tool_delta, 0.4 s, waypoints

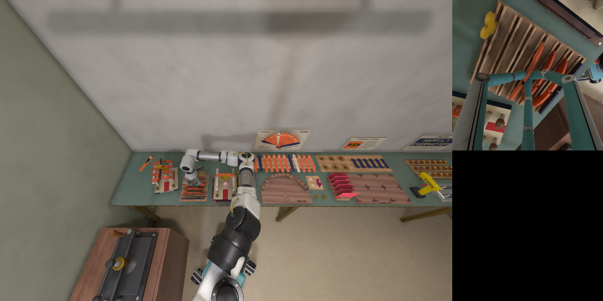R -239 1081 486, 0 100 0, -1 0 -100, 1, tips 0 -9 198, 5 4 198, -4 4 199. Base. Head -59 53. Camera 1151, 0 80 60, 100 0 0

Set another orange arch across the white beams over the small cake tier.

R515502411501500500517t500517493i481488491m521485489 B500500500 E501500
